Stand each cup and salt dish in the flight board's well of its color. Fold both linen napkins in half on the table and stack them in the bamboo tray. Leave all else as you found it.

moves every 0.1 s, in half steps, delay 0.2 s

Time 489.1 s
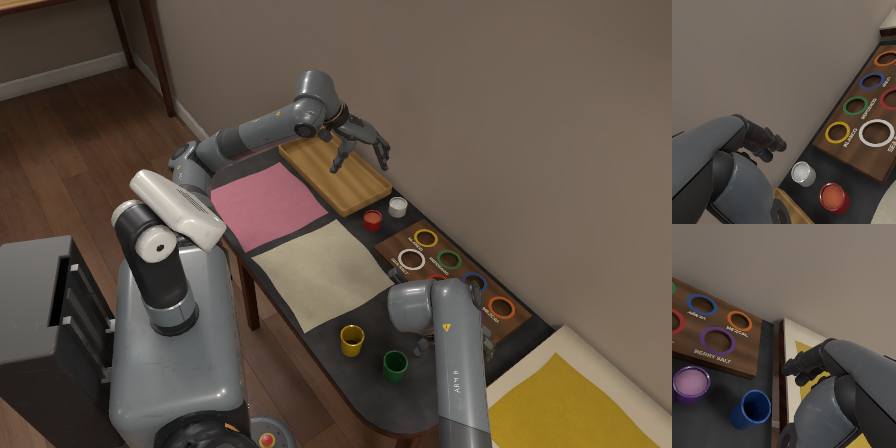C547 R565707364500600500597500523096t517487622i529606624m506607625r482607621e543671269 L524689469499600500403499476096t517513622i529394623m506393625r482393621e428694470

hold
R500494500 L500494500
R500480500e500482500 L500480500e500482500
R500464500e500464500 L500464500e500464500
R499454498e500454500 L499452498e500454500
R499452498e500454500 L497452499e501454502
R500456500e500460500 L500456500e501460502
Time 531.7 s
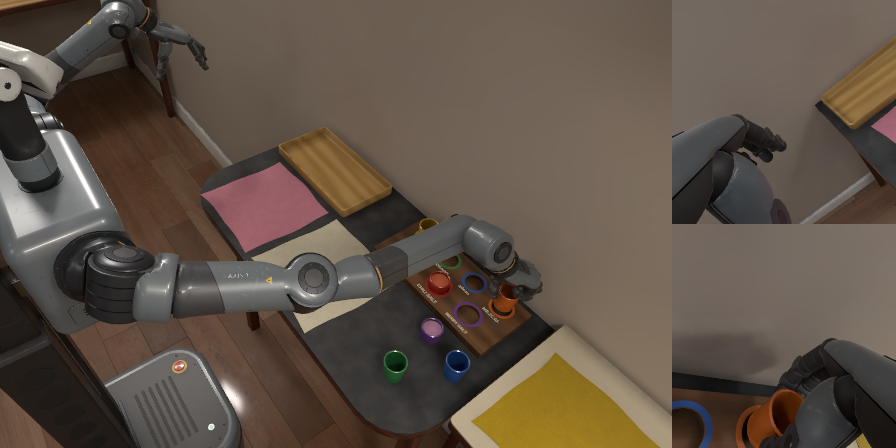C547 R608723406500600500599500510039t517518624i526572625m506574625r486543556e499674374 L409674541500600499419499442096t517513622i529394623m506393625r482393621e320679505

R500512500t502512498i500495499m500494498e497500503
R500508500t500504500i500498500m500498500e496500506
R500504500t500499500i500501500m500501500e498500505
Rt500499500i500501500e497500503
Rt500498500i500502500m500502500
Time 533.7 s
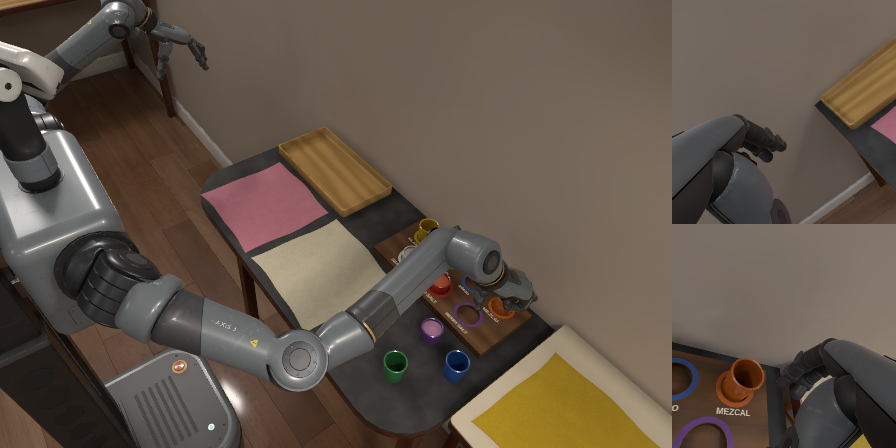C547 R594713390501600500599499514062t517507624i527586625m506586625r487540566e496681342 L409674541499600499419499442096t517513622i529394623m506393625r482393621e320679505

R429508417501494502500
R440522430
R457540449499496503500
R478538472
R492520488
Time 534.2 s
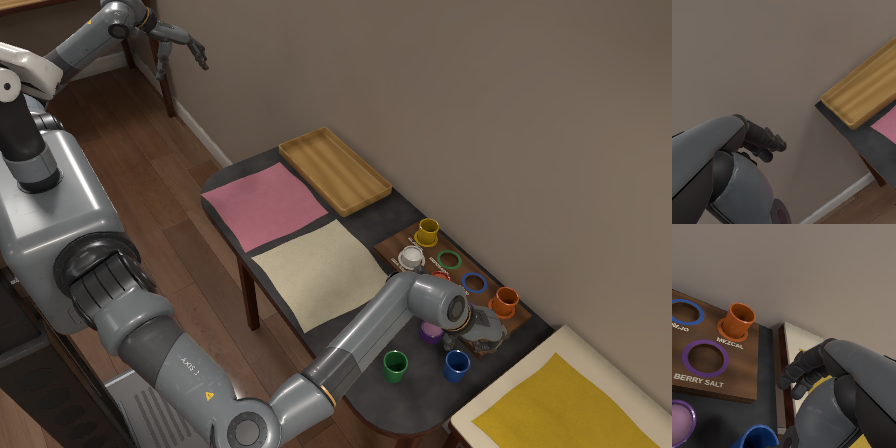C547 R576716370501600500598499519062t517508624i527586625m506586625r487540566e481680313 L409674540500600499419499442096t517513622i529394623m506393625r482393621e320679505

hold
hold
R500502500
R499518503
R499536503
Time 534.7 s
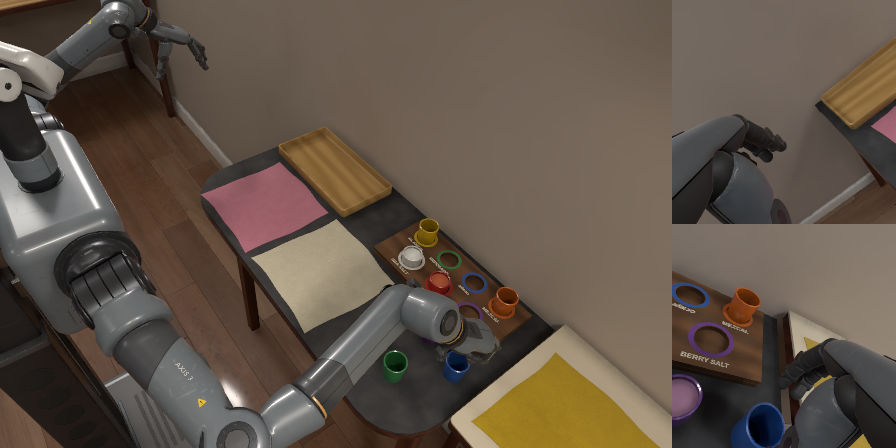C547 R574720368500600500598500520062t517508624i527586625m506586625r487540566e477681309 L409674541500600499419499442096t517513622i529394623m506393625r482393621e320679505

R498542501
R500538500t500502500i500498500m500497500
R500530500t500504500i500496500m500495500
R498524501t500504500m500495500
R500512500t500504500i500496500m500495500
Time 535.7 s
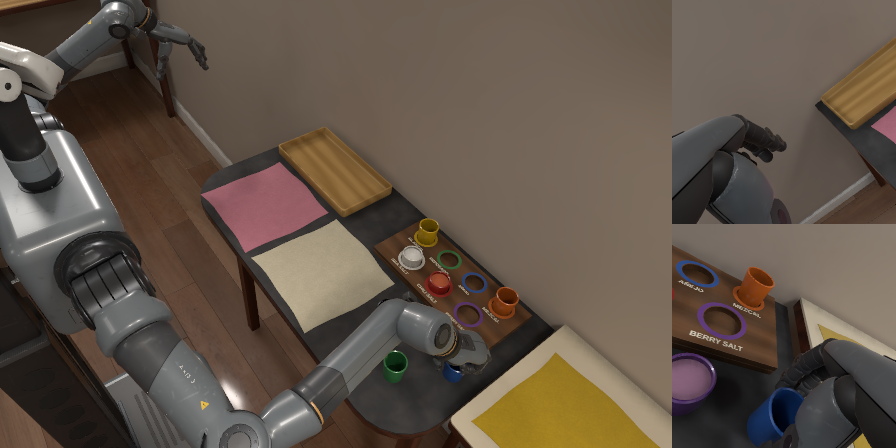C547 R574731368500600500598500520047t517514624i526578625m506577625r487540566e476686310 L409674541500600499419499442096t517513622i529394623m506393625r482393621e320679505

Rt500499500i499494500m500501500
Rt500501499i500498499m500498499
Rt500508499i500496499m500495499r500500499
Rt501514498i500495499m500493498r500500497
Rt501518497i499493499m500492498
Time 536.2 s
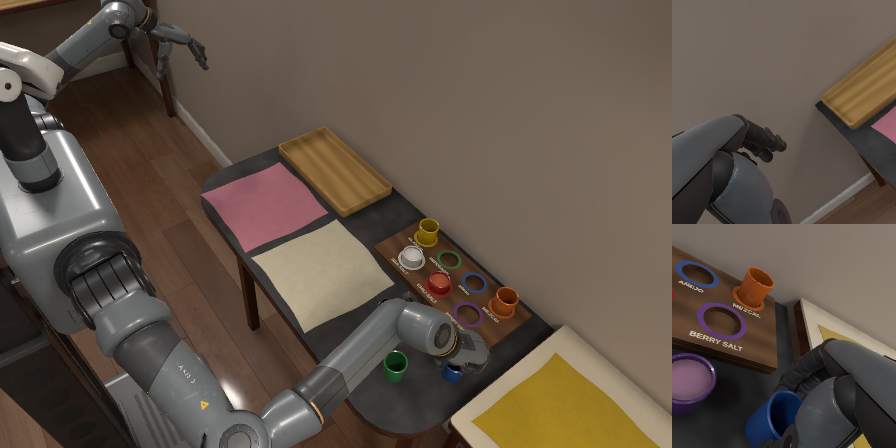C547 R574731368500600500598500520042t517515624i526572625m506575625r487540566e476686310 L409674541500600499419499442096t517513622i529394623m506393625r482393621e320679505

Rr500500497
R501494502i499491498m500491497r500500497
R505470513r500500497
R511444532r500500497
R523440562
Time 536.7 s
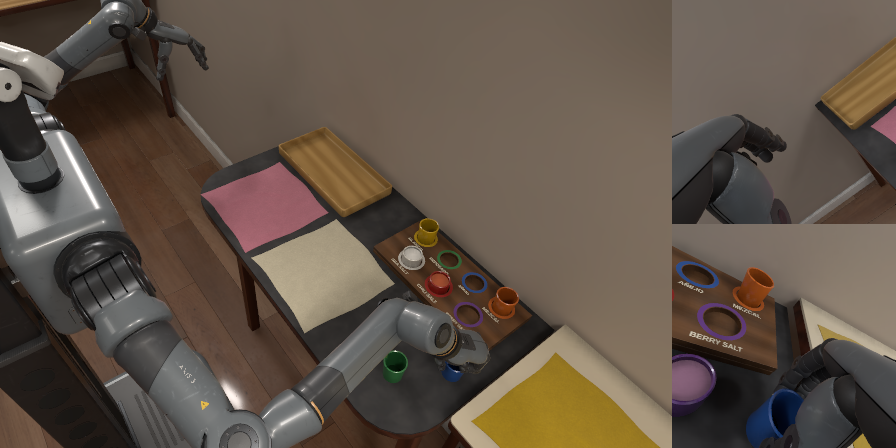C547 R574730368500600500598500520039t517517623i526572625m506573624r487540562e476686310 L409674540500600499419499442096t517513622i529394623m506393625r482393621e320679505

R532456586m500491498r500501497
R537472601
R540484605
R538492605r500501499
R538498605
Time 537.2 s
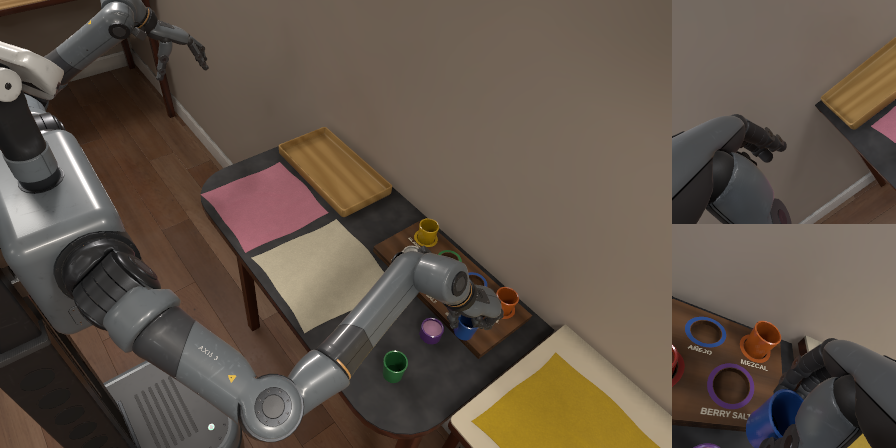C547 R582718388500600500598500520039t517517623i526572625m506573625r487541558e487685325 L409674541499600500419499442096t517513622i529394623m506393625r482393621e320679505

R538502605
R538506603502498499500
R533514590
R527518571
R513514538
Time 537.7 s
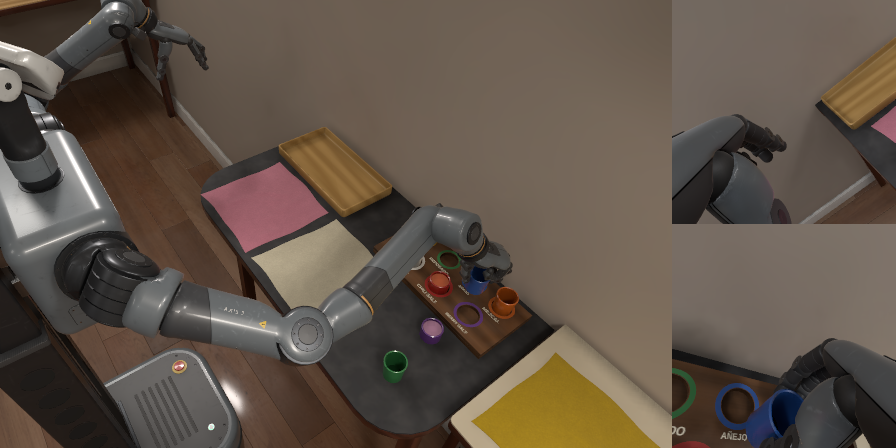C547 R593718416499600500598501520039t517517623i526572625m506573625r487542557e497684354 L409674541499600500419499442096t517513622i529394623m506393625r482393621e320679505

R504506511
hold
hold
hold
hold
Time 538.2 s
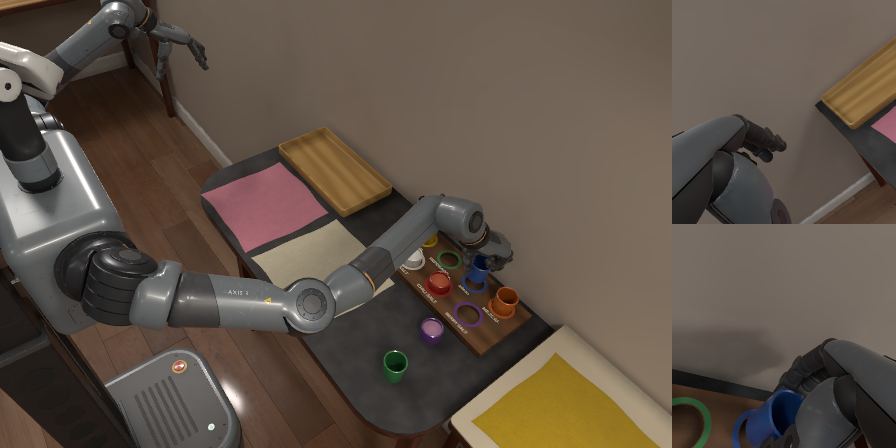C547 R595720423500600500598500520039t517517623i526572625m506573625r487542557e498681367 L409674540500600500419499442096t517513622i529394623m506393625r482393621e320679505

R501512497
R500522494t503516498r500501499
R501526496
R501522497
R500520500
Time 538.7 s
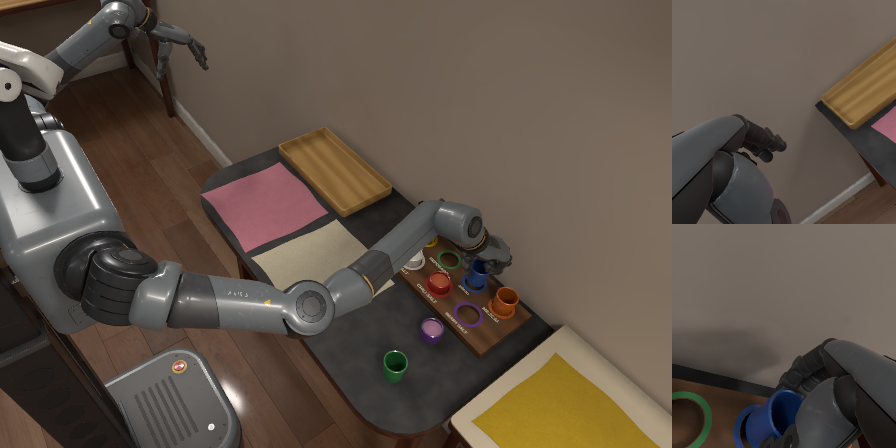C547 R596724423500600500598500520039t517517624i526572625m506573625r486542556e497682366 L409674541500600499419499442096t517513622i529394623m506393625r482393621e320679505

R498516501t500513498i500494499m500494498
R498510501t500504500i500498500m500498500
R500506500t500499500i500501500m500501500
Rt500499500i500501500m500501500
Rt500498500i500502500m500502500
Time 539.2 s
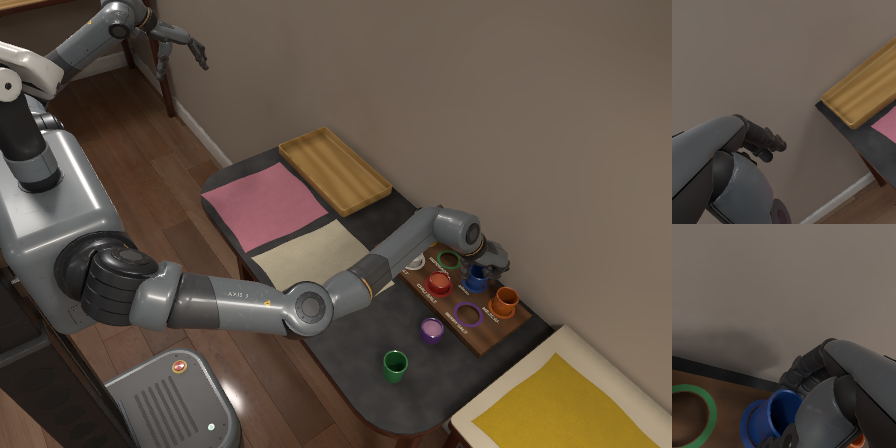C547 R596728423500600500598500520040t518516624i526572625m506573625r486543556e497684367 L409674541500600499419499442096t517513622i529394623m506393625r482393621e320679505

Rt500498500i500502500m500502500
Rt500495500i501507500m500507500r500499502
Rt500491500i501511500m500511500r500499505
Rt499494500r500499505
Rr500499505
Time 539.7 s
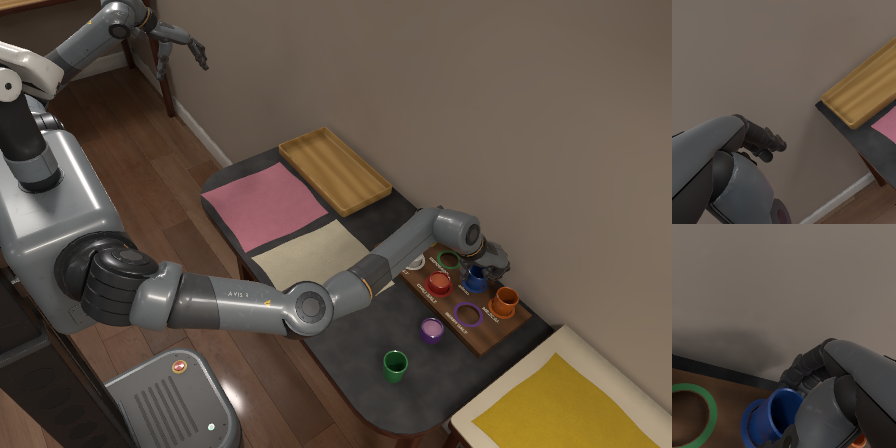C547 R596728423500600500598500520050t518512624i526578625m506579625r487542557e497684367 L409674541499600499419499442096t517513622i529394623m506393625r482393621e320679505

R499494498500502500500i500502500r500499505
R497464497500506500500r500499505
R493432492500512500500e508480480
R476420474500522500500t500501500e508484457
R458430453498530501500
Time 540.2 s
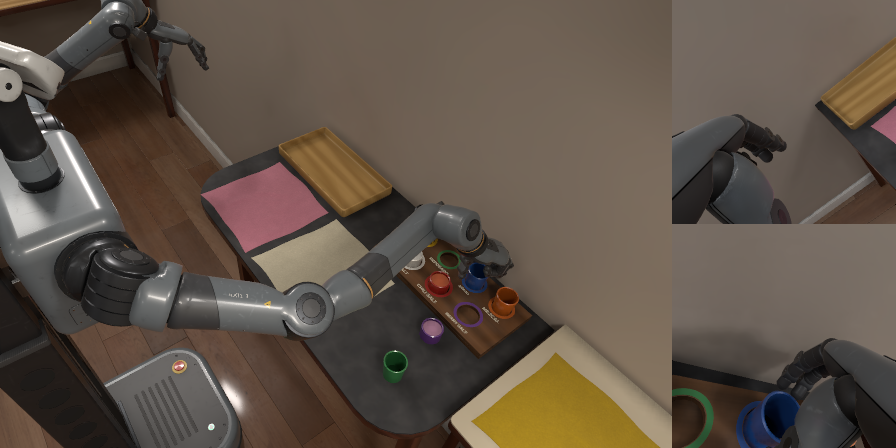C547 R595723422500600501598500517063t517507624i527586625m506586625r487540566e497684366 L409674541499600499419499442096t517513622i529394623m506393625r482393621e320679505

R444456435498534501500
R436482425501534502500
R430500420501534502500
R430506420499534503500
R432520424499534503500
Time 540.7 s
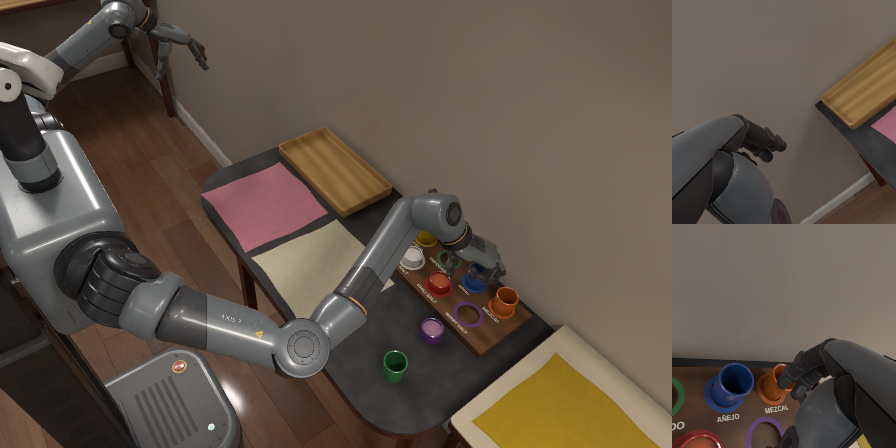C547 R582711408501600501599499489062t517507624i527586625m506586625r487540566e496685349 L409674540499600499419499442096t517513622i529394623m506393625r482393621e320679505

R438534430499534503500e468520439
R455550450499528503500
R475556471499520503500
R489540487499512503500
hold
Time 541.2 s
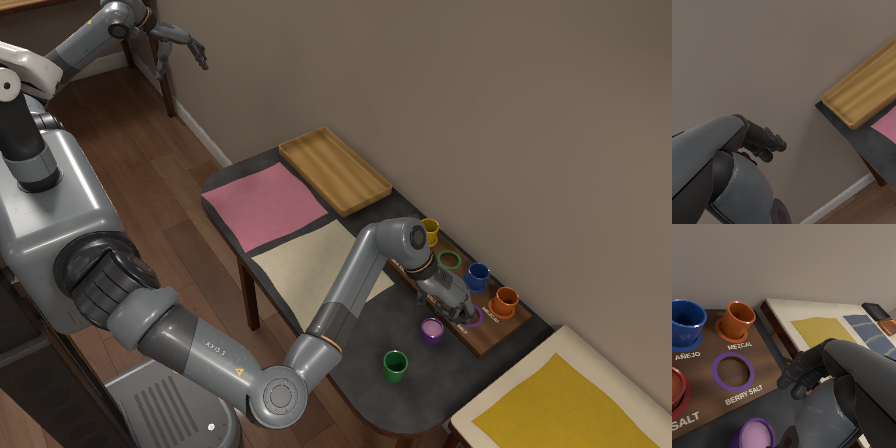C547 R567717391501600500593499463062t517507624i527586625m506586625r487540566e488691332 L409674540500600499419499442096t517513622i529394623m506393625r482393621e320679505

hold
hold
R498522501
R498542501
R498548501
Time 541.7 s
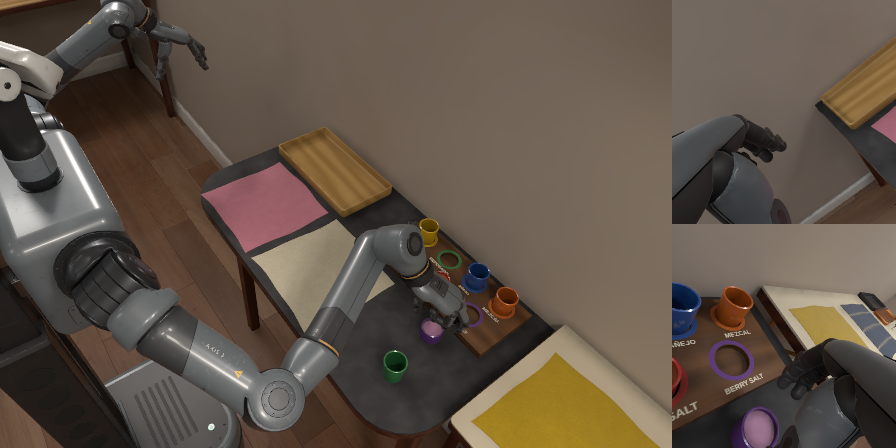C547 R566722390500600500591500458062t517507624i527586625m506586625r487540566e486693331 L409674540500600499419499442096t517513622i529394623m506393625r482393621e320679505

R500540500t500501500i500498500m500497500
R500532500t500504500i500496500m500495500
R500524500i500496500m500495500
R500514500t500504500i500495500m500495500
Rt500504500i500495500m500495500
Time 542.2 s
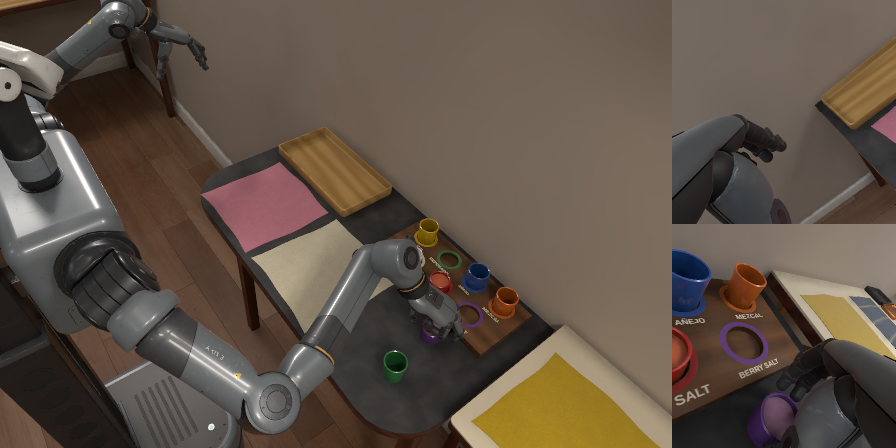C547 R565733390500600500591500458057t517510624i527583625m506582625r487540566e484697331 L409674541500600499419499442096t517513622i529394623m506393625r482393621e320679505

Ri500495500m500495500
Rt500504500i500495500m500495500
Rt500504500i500495500m500494500
Rt500504500i499494500m500494500
Rt500502499i500498499m500498499
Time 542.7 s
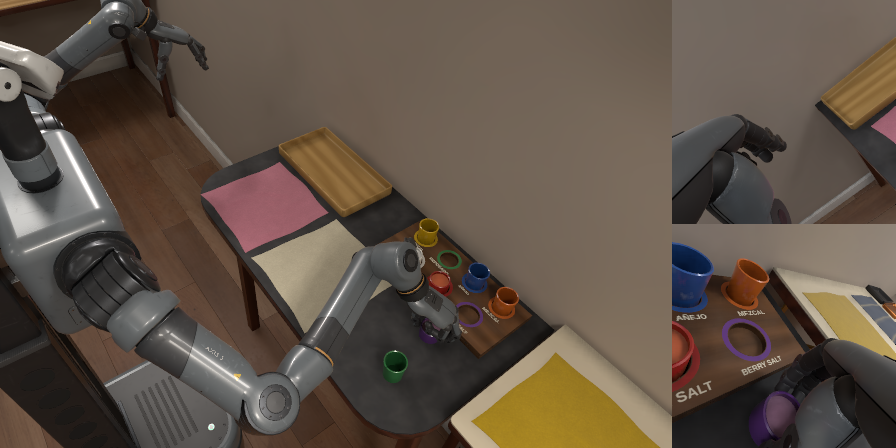C547 R565734390500600500591500458044t517515624i526576625m506575625r487540566e484697331 L409674541500600499419499442096t517513622i529394623m506393625r482393621e320679505

Rt500509498i500497499m500497498r500500499
Rt501516498i500495499m500495498r500500497
Rt501517498i499493499m500493498
Ri499491499m500491498r500500497
Rr500500497
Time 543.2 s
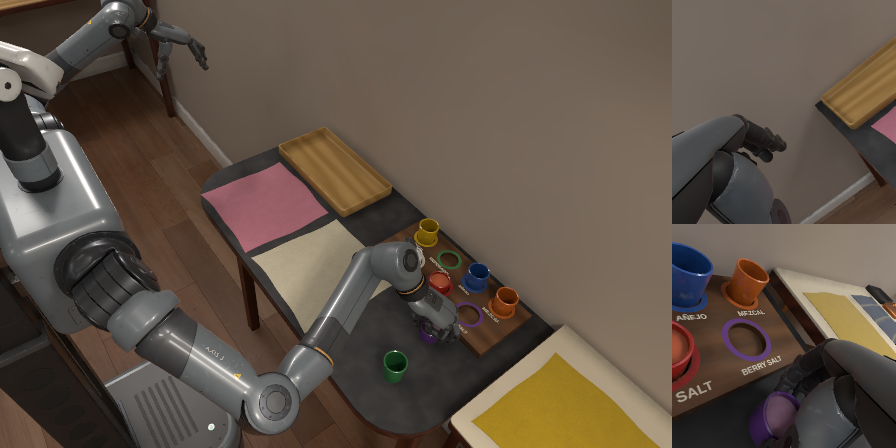C547 R565734390500600500591500458041t517517623i526574625m506574624r487540564e484697331 L409674541500600499419499442096t517513622i529394623m506393625r482393621e320679505

R500496500r500500497
R503474503500504500500t501516497r500500497
R513452506500508500500
R533444516500514500500r500501497
R553450526500518500500e539472565
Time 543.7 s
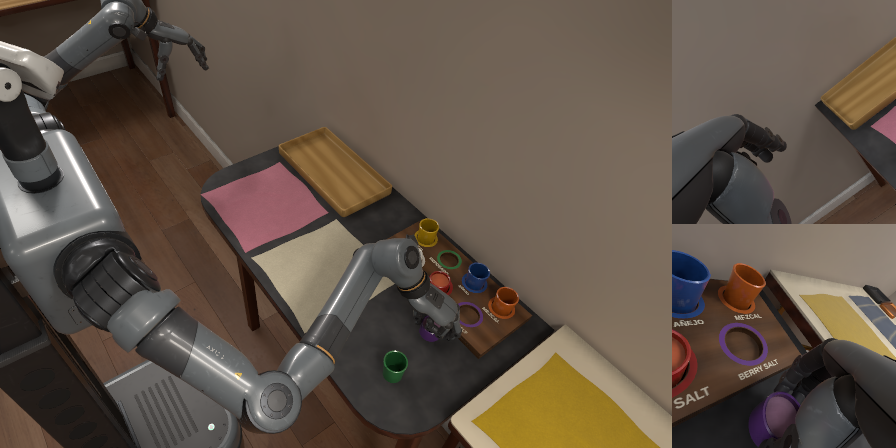C547 R566731390500600500590500456041t517516624i526573625m506573625r487540560e485697332 L409674540499600499419499442096t517513622i529394623m506393625r482393621e320679505

R571468535500522500500e542466585
R578490537500522500500r500501499
R569508533500518500500
R552516527499514498500
R528510514
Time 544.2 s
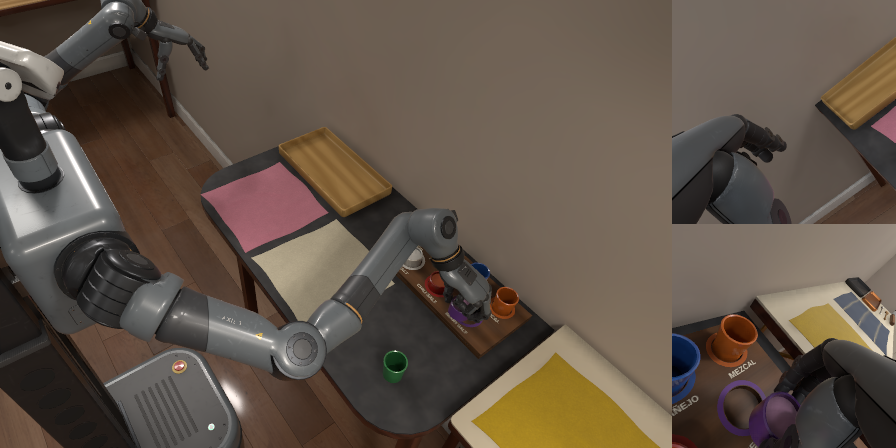C547 R583723398499600500581501441041t517516623i526574625m506573625r487542557e494690351 L409674541499600500419499442096t517513622i529394623m506393625r482393621e320679505

hold
hold
hold
R501512497507500502500
R502522495512500504500
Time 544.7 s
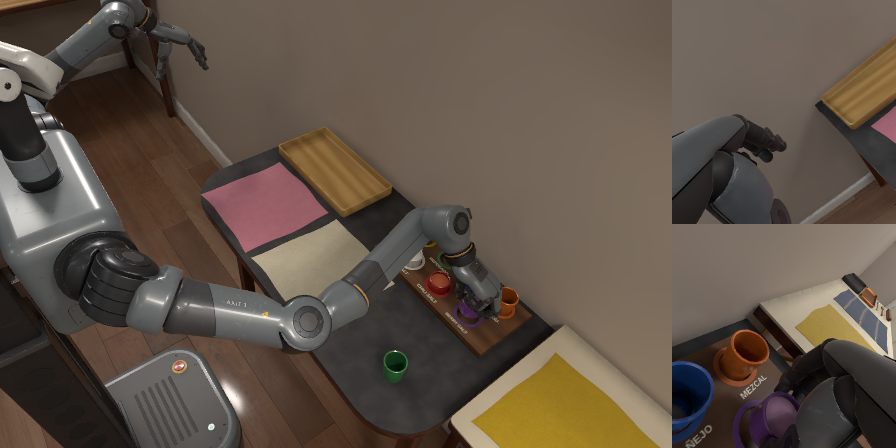C547 R588724400500600500578500437041t517516623i526573625m506573625r487542557e496686361 L409674540500600499419499442096t517513622i529394623m506393625r482393621e320679505

R502526493510500503500
R501522497
R498518501
R498514501t501512499i500494499m500494499
R500510500t500504500i500498500m500498500
